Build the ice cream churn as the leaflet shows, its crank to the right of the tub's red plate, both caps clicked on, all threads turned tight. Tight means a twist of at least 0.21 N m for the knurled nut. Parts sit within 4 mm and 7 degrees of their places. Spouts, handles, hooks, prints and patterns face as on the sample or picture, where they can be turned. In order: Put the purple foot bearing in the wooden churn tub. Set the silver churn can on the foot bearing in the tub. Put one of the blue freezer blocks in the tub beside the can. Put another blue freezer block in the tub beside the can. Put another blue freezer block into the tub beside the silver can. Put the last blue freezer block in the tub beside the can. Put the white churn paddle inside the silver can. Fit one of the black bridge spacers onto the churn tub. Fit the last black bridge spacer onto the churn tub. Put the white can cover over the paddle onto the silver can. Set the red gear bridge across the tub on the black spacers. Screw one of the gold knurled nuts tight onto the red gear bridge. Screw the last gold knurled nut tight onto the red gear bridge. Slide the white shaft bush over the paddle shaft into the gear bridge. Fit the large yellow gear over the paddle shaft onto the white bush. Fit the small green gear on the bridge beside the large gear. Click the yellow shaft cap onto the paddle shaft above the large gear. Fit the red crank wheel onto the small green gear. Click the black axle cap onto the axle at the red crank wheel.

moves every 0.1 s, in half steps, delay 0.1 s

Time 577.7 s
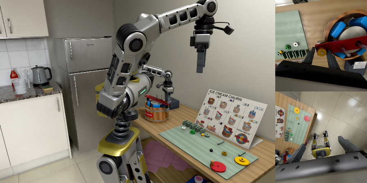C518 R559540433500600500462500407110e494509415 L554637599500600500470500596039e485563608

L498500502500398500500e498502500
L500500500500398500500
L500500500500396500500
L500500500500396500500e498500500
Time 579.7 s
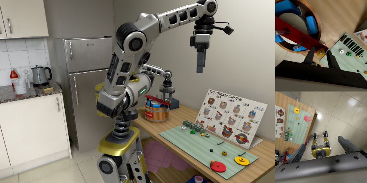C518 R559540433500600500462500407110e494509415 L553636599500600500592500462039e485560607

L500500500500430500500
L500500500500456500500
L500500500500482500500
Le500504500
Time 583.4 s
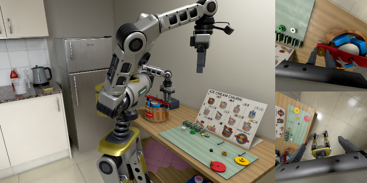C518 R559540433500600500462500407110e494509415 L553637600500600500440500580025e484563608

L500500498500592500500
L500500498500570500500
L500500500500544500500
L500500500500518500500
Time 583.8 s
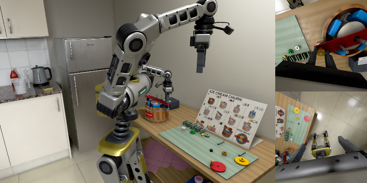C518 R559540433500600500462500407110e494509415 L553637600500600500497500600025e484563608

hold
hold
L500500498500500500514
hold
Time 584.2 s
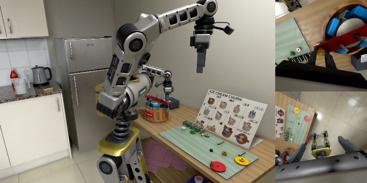C518 R559540433500600500462500407110e494509415 L553637600500600500501500600028e484563608

hold
hold
L500500502500488500500
L500500502500468500500e502506500
L500500500500442500500
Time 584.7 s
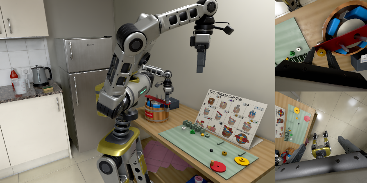C518 R559540433500600500462500407110e494509415 L553637599500600500498500600039e484563608

L500500500500416500500e502500500
L500500500500402500500
L500500500500398500500e502498500
L500500500500398500500
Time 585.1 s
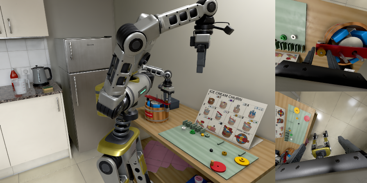C518 R559540433500600500462500407110e494509415 L553637600500600500443500582039e484563608

L500500500498398500500e500502500
L500500500498398500500
L500500500500396500500e500500500
L500500500502396500500
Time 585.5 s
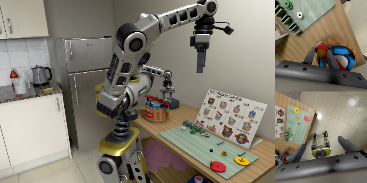C518 R559540433500600500462500407110e494509415 L553637600500600499402500518039e484563608

L500500500500398500500e500498500
L500500500500398500500
L500500500500398500500e500498500
L500500500500398500500
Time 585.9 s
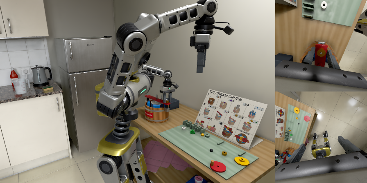C518 R559540433500600500462500407110e494509415 L553637600500600500418500443039e484562608

L500500500500398500500e498500500
L500500500500398500500
L500500500500398500500
L500500500500396500500e500498500
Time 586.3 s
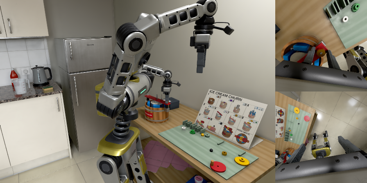C518 R559540433500600500462500407110e494509415 L553637599500600500482500402039e484562608

L500500500500396500500
L500500500500398500500
L502500500500398500500e502498500
L500500500500398500500
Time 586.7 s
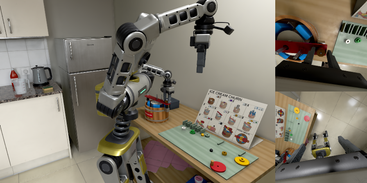C518 R559540433500600500462500407110e494509415 L553637600500600500565500424039e485560608

L500500500500398500500e500500500
L500500500500410500500
L500500500500430500500
L500500500500456500500
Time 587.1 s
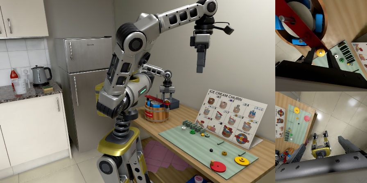C518 R559540433500600500462500407110e494509415 L553637600501600500598499479039e485560608

L500500500500482500500
hold
hold
L500500500500500500494
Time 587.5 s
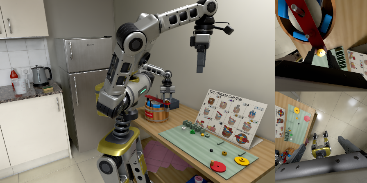C518 R559540433500600500462500407110e494509415 L553637600500600500600500499039e485559607

hold
L500500500500500500494
hold
L500500500500500500494
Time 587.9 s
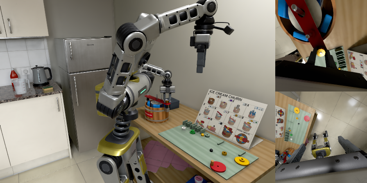C518 R559540433500600500462500407110e494509415 L553637600500600500600500499027e485559607

hold
hold
hold
L502500500500512500494
L502500500500532500500e498510502
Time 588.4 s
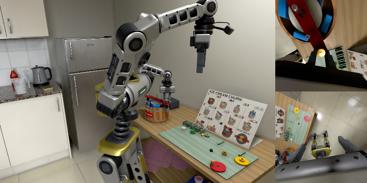C518 R559540433500600500462500407110e494509415 L553637600500600500600500498025e485559607

L502500500500558500500
L502500500500584500500
L502500500500598500500e502502500
L502500500500602500500
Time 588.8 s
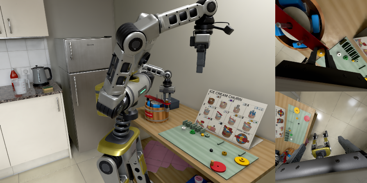C518 R559540433500600500462500407110e494509415 L553637600500600500587500450025e485560607

L502500500500604500500e498510502
L502500500500604500500
L502500500500604500500
L502500500500604500500e502502500
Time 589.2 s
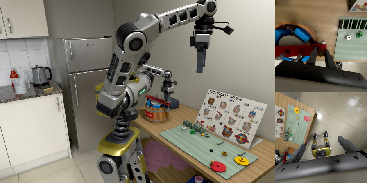C518 R559540433500600500462500407110e494509415 L553637600500600500526500403025e484561608

L502500500500604500500
L502500500500604500500e500508502
L502500500500602500500
L502500500500602500500e498506502
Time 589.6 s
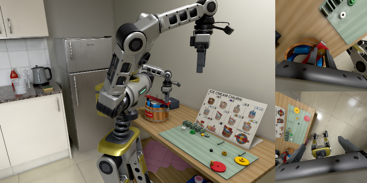C518 R559540433500600500462500407110e494509415 L553637600500600500450500413025e484562608

L502500500500604500500
L502500500500604500500
L502500500500602500500e500506500
L502500498500602500500
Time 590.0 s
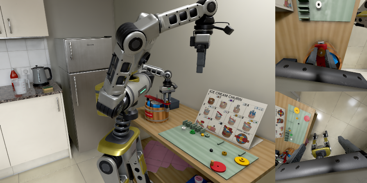C518 R559540433500600500462500407110e494508415 L553637600500600500403500474025e484562608

L502500500500604500500
L502500500500604500500e500506502
L502500500500602500500
L502500500500602500500
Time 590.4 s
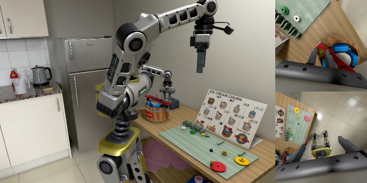C518 R559540433500600500462500407110e494509415 L553637600500600500413500549025e484563608

L502500500500604500500e500504500
L502500500500602500500
L502500500500590500500
L502500500500570500500e500506502
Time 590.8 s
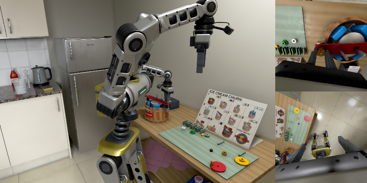C518 R559540433500600500462500407110e494509415 L553637600500600500472500596025e484563608

L502500500500544500500
L502500500500520500500
hold
hold
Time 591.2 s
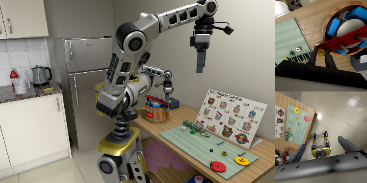C518 R559540433500600500462500407110e494508415 L553637600500600500500500600025e484564608

L502500500500500500514
hold
hold
L498500500500498500500
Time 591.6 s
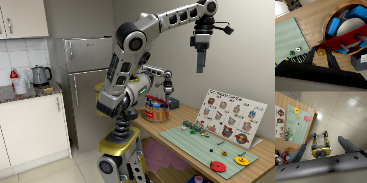C518 R560540433500600500462500407110e494508415 L554637600500600500500500600039e484564608

L498500500500494500500
L500500500500478500500
L500500500500456500500
L500500500500428500500e498502500
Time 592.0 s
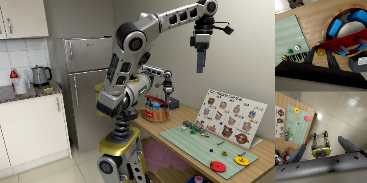C518 R559540433500600500462500407110e494508415 L553637600500600500488500599039e484564608

L500500500500408500500
L500500500500400500500
L500500500500398500500e500498500
L500500500498398500500
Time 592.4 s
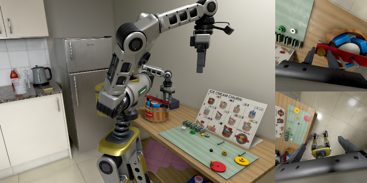C518 R559540433500600500462500407110e494509415 L553637600500600500427500568039e484563608

L500500500498398500500e498502500
L500500500500396500500
L500500500500396500500
L500500498500398500500e500500500
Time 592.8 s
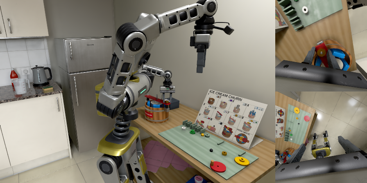C518 R559540433500600500462500407110e494509415 L553637600500600500400500496039e484563608

L500500500500398500500
L500500500500398500500
L500500500500398500500e500498500
L500500500500398500500
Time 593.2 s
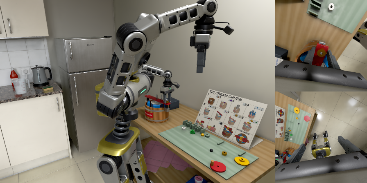C518 R559540433500600500462500407110e494509415 L553637600500600500432500427039e484562608

L500500500500398500500e500500500
L500500500500398500500
L500500500500396500500e500500500
L500500500500396500500
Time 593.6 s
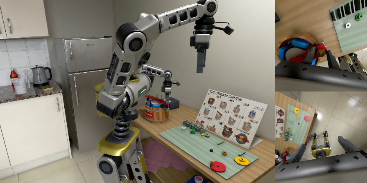C518 R559540433500600500462500407110e494509415 L553637600500600500503500400039e485561608

L500500500500398500500
L500500500500398500500e500498500
L500500500500398500500
L500500500500398500500
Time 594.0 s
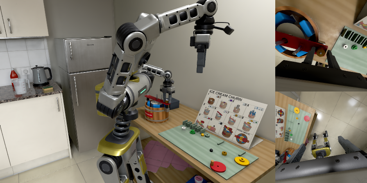C518 R559540433500600500462500407110e494509415 L553637600500600500573500432039e485561608

L500500500500402500500e500500500
L500500500500420500500
L500500500500442500500
L500500500500468500500
